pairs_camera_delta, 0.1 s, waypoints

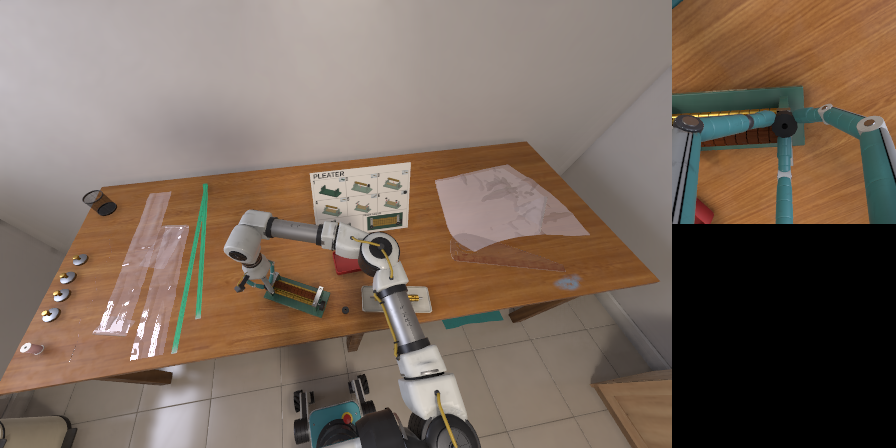R -245 222 899, 1 58 82, -61 -65 46, 19, tips 0 -16 198, 15 7 199, -12 8 198. Camera 1763, 0 -58 -82

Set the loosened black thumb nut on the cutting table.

position x=+0 y=+0 z=+0 rotation rx=+0.0 ry=-5.0 rz=-7.0 grip=-2 thumb thumb_x=+0 thumb_y=+22 thumb_z=-8 index index_x=-32 index_y=-19 index_z=-16 middle middle_x=+30 middle_y=-15 middle_z=-15
